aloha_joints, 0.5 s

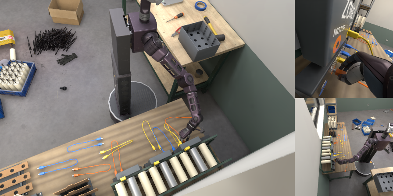R joints 52 32 113 47 68 50 -65, 195 -684 811, 5 -40 -92, -99 -13 0, 10, tips 12 28 104, 20 51 105, 5 51 105, -9 36 47, -18 35 43. Torso joints 726. Base. Camera -281 -1021 2232, 19 45 -87, 96 -26 8
[0.906, 0.561, 1.979, 0.825, 1.181, 0.877, -1.136, 0.12, 0.012, 0.028, 0.104, 0.020, 0.051, 0.105, 0.005, 0.051, 0.105, -0.009, 0.036, 0.047, -0.018, 0.035, 0.043, 0.726, 0.000, 0.000, 0.000]

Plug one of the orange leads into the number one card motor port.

[0.858, 0.638, 1.960, 0.642, 1.157, 0.940, -1.036, 0.00, 0.016, 0.056, 0.092, 0.018, 0.038, 0.100, 0.004, 0.038, 0.099, -0.009, 0.035, 0.047, -0.018, 0.034, 0.043, 0.726, 0.000, 0.000, 0.000]
